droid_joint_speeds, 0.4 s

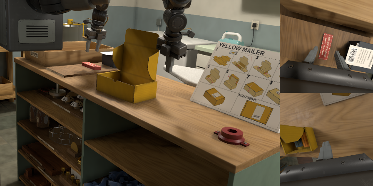R joints 107 45 -114 112 -56 1 -33, 542 -251 173, 22 25 -94, 18 -96 -21, 0. L joints 103 33 -132 70 -71 11 40, 599 464 117, -3 26 -97, 100 9 -1, 56. Torso joints 804. Base. Camera -338 -1216 454, 59 76 -29, 80 -59 8

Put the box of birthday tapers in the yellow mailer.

[0.00, -0.01, 0.00, -0.01, 0.00, 0.01, 0.00, 1.00, -0.20, -0.03, 0.01, -0.11, 0.12, -0.06, 0.00, 0.47, 0.000, 0.000, 0.000, 0.000]
